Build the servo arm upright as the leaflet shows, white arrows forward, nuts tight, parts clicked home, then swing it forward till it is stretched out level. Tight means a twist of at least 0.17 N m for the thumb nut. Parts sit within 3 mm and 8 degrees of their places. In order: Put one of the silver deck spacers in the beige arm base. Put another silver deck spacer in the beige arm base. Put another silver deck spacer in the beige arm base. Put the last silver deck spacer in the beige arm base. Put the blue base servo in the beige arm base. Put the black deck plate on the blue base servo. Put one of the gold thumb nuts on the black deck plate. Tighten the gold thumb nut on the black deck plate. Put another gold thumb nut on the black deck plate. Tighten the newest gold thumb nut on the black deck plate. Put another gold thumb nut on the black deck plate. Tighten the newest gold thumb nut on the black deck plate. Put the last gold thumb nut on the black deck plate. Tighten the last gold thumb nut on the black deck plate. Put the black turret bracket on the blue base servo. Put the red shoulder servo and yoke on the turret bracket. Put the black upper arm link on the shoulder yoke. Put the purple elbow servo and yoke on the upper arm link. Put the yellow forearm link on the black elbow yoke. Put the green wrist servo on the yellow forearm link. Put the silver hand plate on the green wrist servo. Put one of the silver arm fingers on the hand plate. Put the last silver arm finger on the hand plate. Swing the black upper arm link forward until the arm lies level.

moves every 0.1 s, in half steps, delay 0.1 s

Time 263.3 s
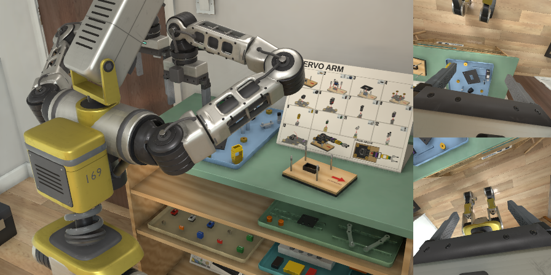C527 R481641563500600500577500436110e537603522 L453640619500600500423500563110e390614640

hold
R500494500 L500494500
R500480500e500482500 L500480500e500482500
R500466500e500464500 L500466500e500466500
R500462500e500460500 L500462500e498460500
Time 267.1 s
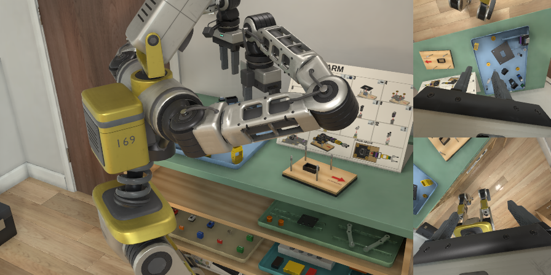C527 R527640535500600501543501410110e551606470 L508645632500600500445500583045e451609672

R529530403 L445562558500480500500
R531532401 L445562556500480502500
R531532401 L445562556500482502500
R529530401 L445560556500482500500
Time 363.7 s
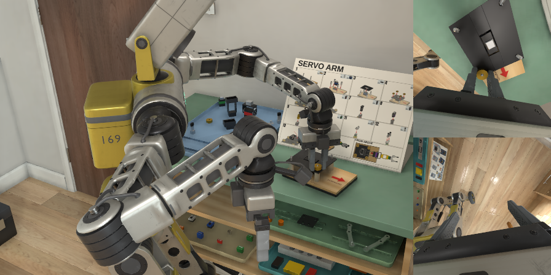C527 R514659447500600500508500400110e453628418 L571703580500600500599500510023e525637635

L500500500500552500500
L500500500500576500500
L500500500500594500500
L500500500500602500500e502490498
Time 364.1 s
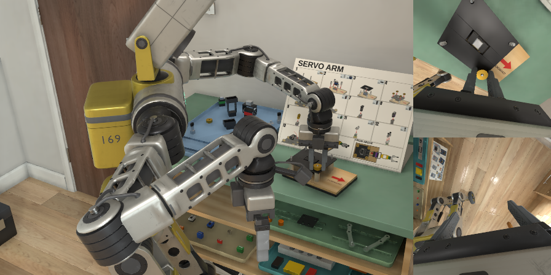C527 R514659447500600500508500400110e453628418 L571703580500600500590500457023e525636635

L500500500500602500500
L502500500500602500500
L502500500500604500500
L502500500500604500500
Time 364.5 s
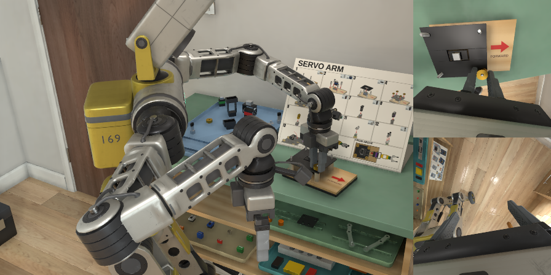C527 R514659447500600500508500400110e453627418 L571703580500600500533500405023e526635635

L502500500500602500500
L502500500500602500500
L502500500500604500500
L502500500500604498500
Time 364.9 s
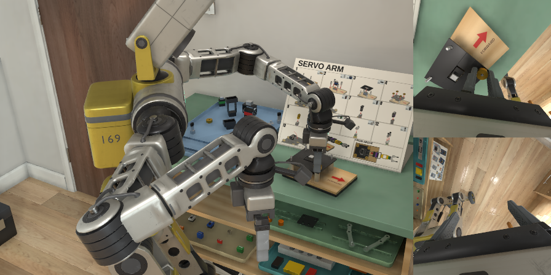C527 R514659447500600500508500400110e453627418 L571703580500600500456500410023e526634634

L502500500500602498500
L502500500500602500500
L500500498500604500500e503494496
L500500498500604500500
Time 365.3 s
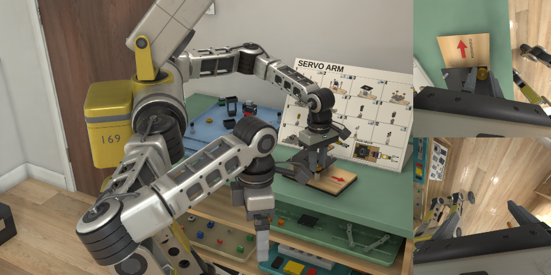C527 R514658447500600500508500400110e453627418 L571703580500600500405500468023e526634635

L500500498500604500500
L500500498500604500500
L500500498500602500500
L500500498500602500500
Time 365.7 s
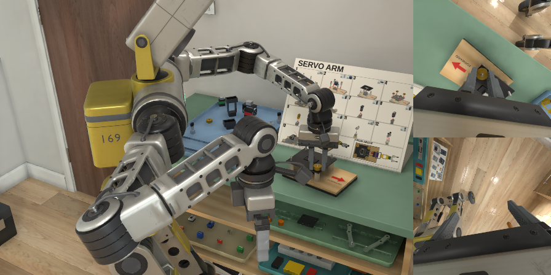C527 R514659447500600500508500400110e453627418 L571703580500600500411500545023e526633634

L500500498500604500500
L500500500500604500500
L500500500500604500500
L500500500500604502500
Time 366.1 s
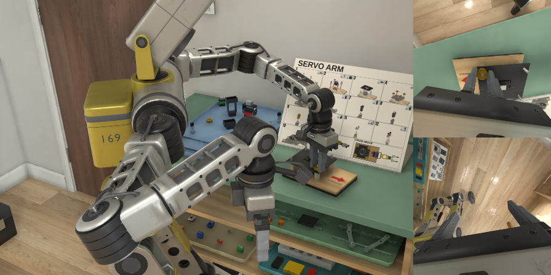C527 R514659447500600500508500400110e453627418 L571703580500600500470500595023e526633634

L500500500500602502500
L500500500500602500500
L500500500500598500500e502492498
L500500500500574500500
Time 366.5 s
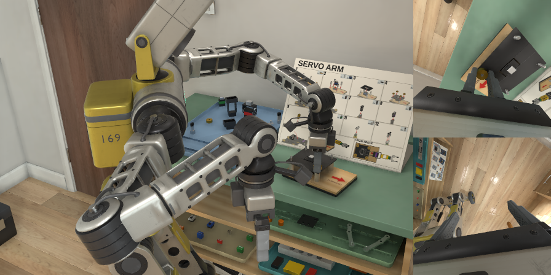C527 R514659447500600500508500400110e453627418 L571703580500600500545500589023e526632634

L500500500500544500500
L500500500500520500500
L500500500500506500515
L500500500500500500509
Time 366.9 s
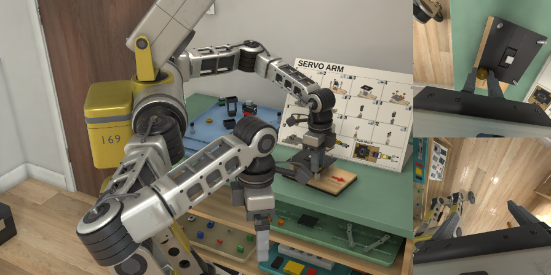C527 R514659447500600500508500400110e453628418 L571703580500600500563500578039e526632634

L500500500500494500500
L500500500500474500500
L500500500500450500500
L500502500500424500500
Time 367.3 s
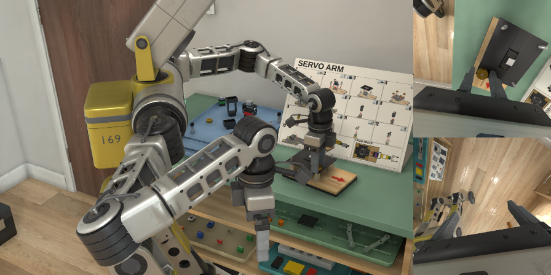C527 R514659447500600500508500400110e453628418 L571703580500600500546500589032e526632634

L500502500500406500500
L500500500500398500500
L500498500500396500500
L500500500500398500500
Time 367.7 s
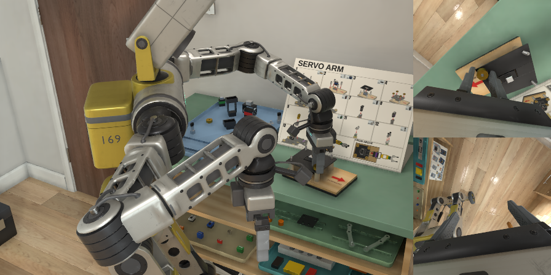C527 R514659447500600500508500400110e453628418 L571703580500600500472500596032e526633634

L500500500500398500500
L500500500500396500500e500496500
L500500500500396500500
L500500500500398500500
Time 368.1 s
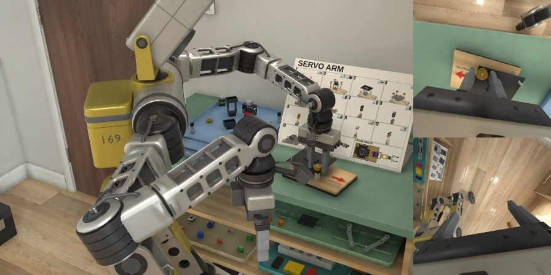C527 R514658447500600500508500400110e453627418 L571703580500600500412500548032e526633634

L500502500500398500500
L500500500500396500500
L500500500500396500500
L500500500500398500500
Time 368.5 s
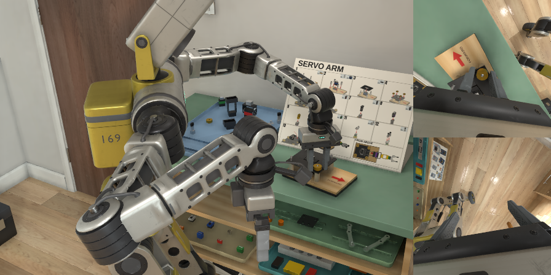C527 R514659447500600500508500400110e453627418 L571703580500600500404500471032e526634634

L500500500500398500500
L500500500500396500500
L500500500500396500500e502496498
L500500500502398500500
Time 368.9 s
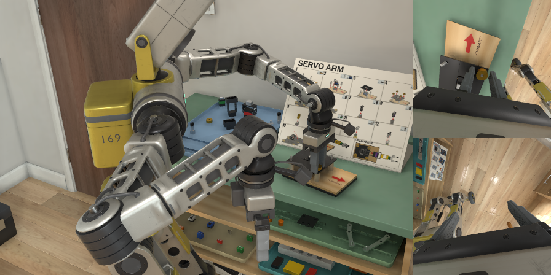C527 R514659447500600500508500400110e453627418 L571703580500600500454500411032e526634635

L500498500502398500500
L500498500500396500500
L500500500500396500500
L500502500500398500500
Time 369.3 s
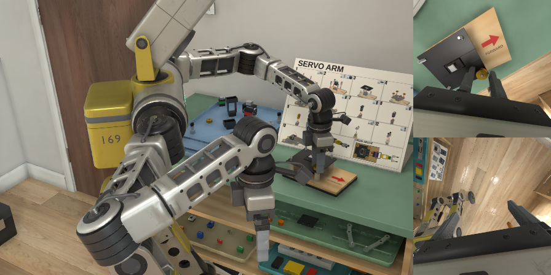C527 R514659447500600500508500400110e453628418 L571703580500600500531500405032e526635634

L500502500500398500500
L500500500500396500500
L500500500500396500500
L500500500500398500500
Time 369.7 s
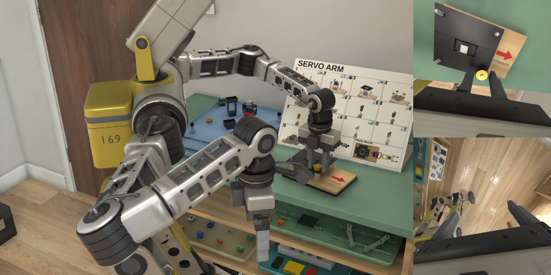C527 R514659447500600500508500400110e453628418 L571703580500600500589500455032e525636635

L500500500500402500500
L500500500500428500500
L500500500500456500500
L500500500500480500500
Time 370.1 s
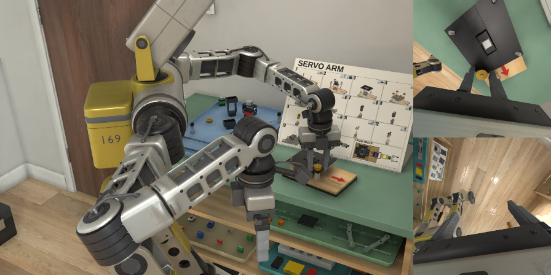C527 R514659447500600500508500400110e453628418 L571703580500600500600500509032e525637635

hold
hold
L498500500500500500483
hold
hold
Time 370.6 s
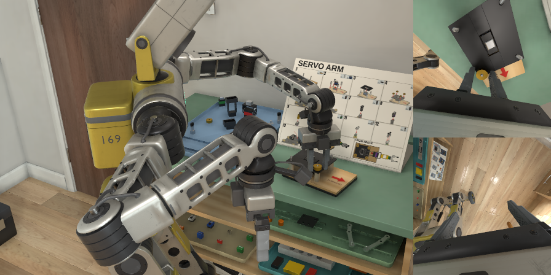C527 R514659447500600500508500400110e453628418 L571703580500600500599500511024e525637635

hold
L500500500500504500500
L500500500502526500500
L500500500502552500500
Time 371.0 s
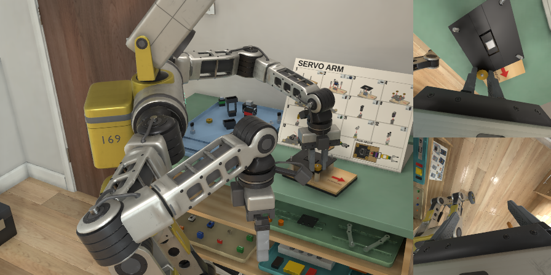C527 R514659447500600500508500400110e453628418 L571703580500600500600500508023e525637635

L500500500500576500500
L500500500500594500500e502490498
L500500500500600500500
L502500500500602500500
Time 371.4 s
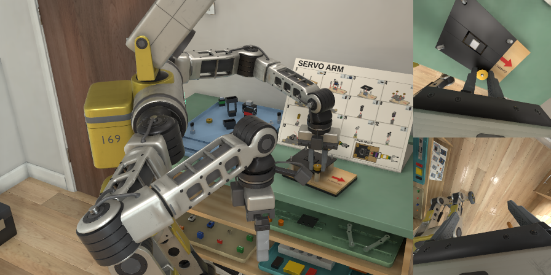C527 R514658447500600500508500400110e453627418 L571703580500600500586500448023e525635635

L502500500500604500500
L502500500500604500500
L502500500500602500500
L502500500500602500500
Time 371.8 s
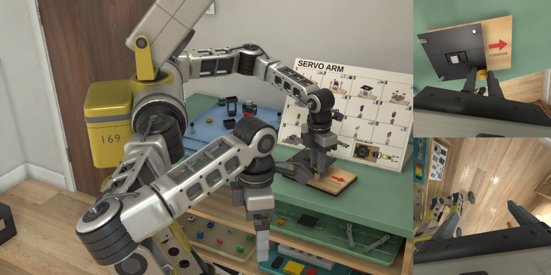C527 R514659447500600500508500400110e453627418 L571703580500600500523500403023e526635635

L502500500500604500500
L502500500500604500500
L502500500500602500500
L502500498500602500500
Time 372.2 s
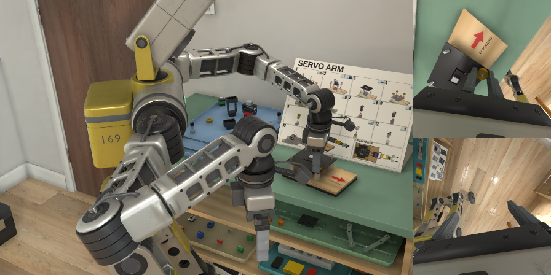C527 R514659447500600500508500400110e453627418 L571703580500600500447500415023e526634635

L502500498500604500500
L502500498500604500500e500492500
L500500500500604500500
L500500500498604500500
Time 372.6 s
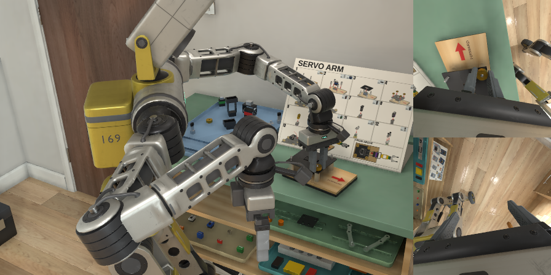C527 R514659447500600500508500400110e453627418 L571703580500600500403500478022e526633634

L500500500498602500504
L500500500500602500500
L502500500500604500500
L502500500500604500500
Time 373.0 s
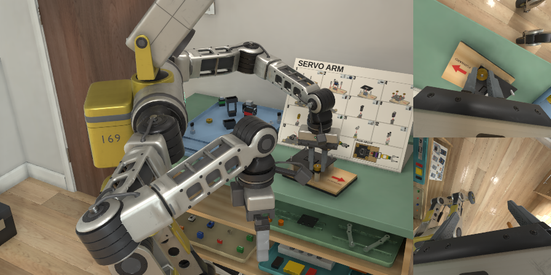C527 R514659447500600500508500400110e453627418 L571703580500600500416500554022e526633634

L502500500500602500500
L502500500500602500500
L502500500500604500500
L502500500500604500500e500492500
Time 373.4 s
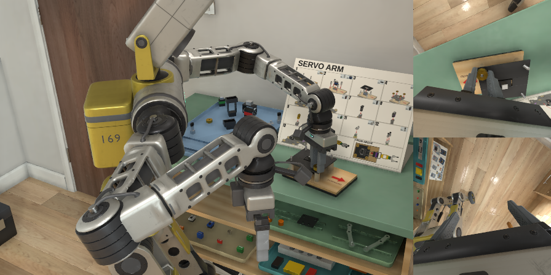C527 R514659447500600500508500400110e453627418 L570703580500600500479500598022e526633634

L502500500500602500500
L502500500500598500500
L502500500500574500500
L502500498500544500500
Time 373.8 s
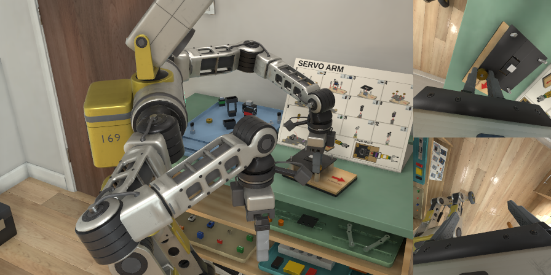C527 R514659447500600500508500400110e453627418 L570703580500600500551500586022e526632634

L502500498500520500500
L502500498500506500514
L502500498500500500510
L500500500500494500500
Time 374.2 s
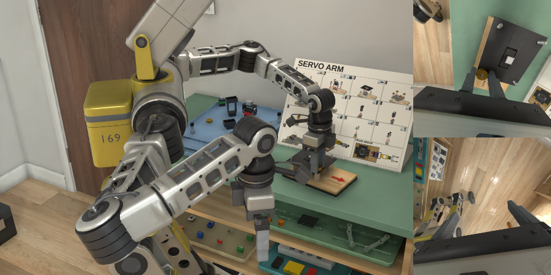C527 R514659447500600500508500400110e453627418 L571703580500600500562500578035e526632634

L498500502500474500500
L498500502500450500500
L500500500500424500500
L500500500500406500500
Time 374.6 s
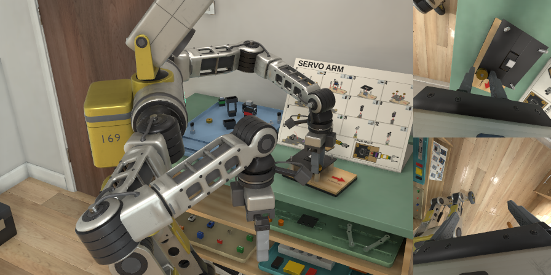C527 R514659447500600500508500400110e453627418 L571703580500600500539500592032e526632634

L500500500500398500500
L500500500500396500500e502496498
L500502498500396500500
L500500498500398500500
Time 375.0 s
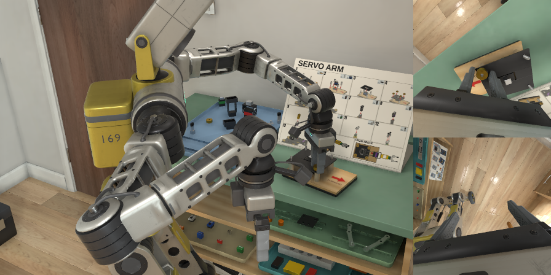C527 R514659447500600500508500400110e453628418 L571704580500600500462500593032e526632634

L500498500500398500500
L500500502500396500500
L500500500500396498500
L500500500500398498500
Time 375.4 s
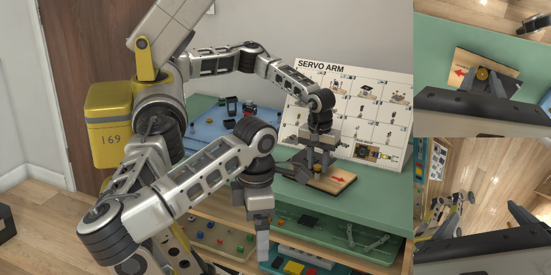C527 R514659447500600500508500400110e453628418 L571703580500600500408500538032e526633634

L500500500500398500500
L500502500500396500500
L500502500500396500500
L500500500500398500500
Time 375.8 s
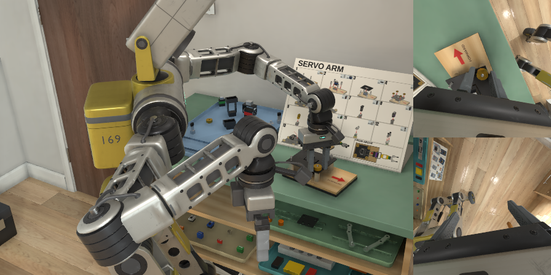C527 R514659447500600500508500400110e453628418 L571704580500600500408500461032e526634634

L500498500500398500500
L500500500500396500500e500496500
L500500500500396500500
L500500500500398500500
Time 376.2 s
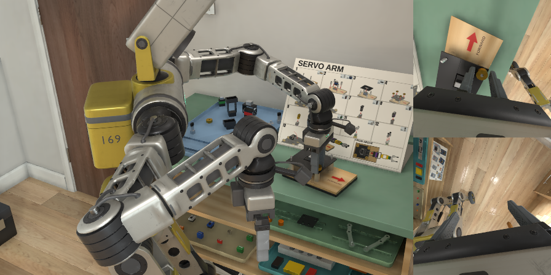C527 R514658447500600500508500400110e453627418 L571704580500600500463500407032e526634634

L500500500500398500500
L500500500500396500500
L500500500500396500500
L500500500500398500500
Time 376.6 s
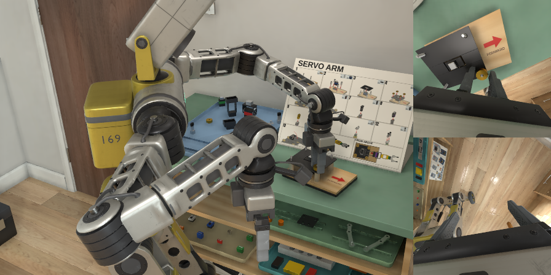C527 R514659447500600500508500400110e453628418 L571703580500600500540500408032e526635635

L500500500500398500500
L500500500500396500500
L500500500500396500500
L500500500500402500500e500498500
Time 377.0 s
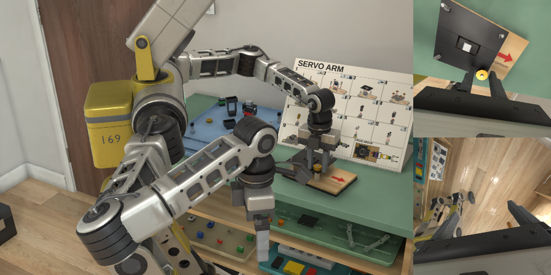C527 R514659447500600500508500400110e453628418 L571703580500600500593500464032e525636635

L500500500500428500500
L500500500500458500500
L500500500500480500500
L500500500
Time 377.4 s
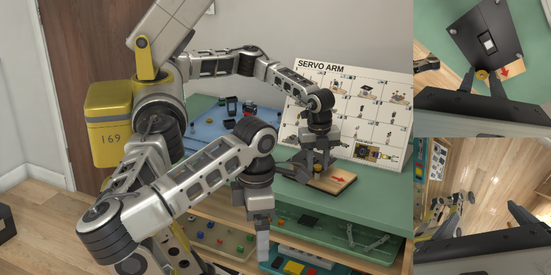C527 R514659447500600500508500400110e453627418 L571703580500600500599500511032e525636635

hold
hold
L500500500500500502483
hold
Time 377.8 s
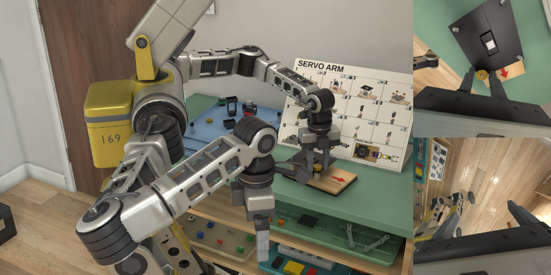C527 R514659447500600500508500400110e453627418 L571703580500600500599500512023e525636635

hold
hold
L500500500500514500500
L500500500500538500504
L500500500500564500500
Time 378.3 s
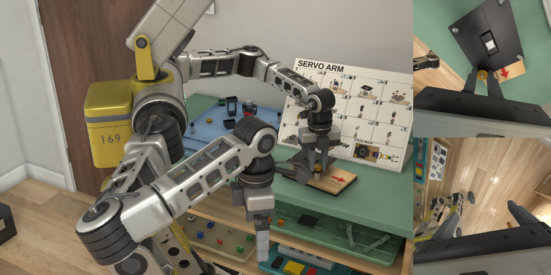C527 R514659447500600500508500400110e453627418 L571703580500600500600500503022e525636635

L500500500500584500500
L500500500500596500500
L500500500500600500500
L500500500500600500500
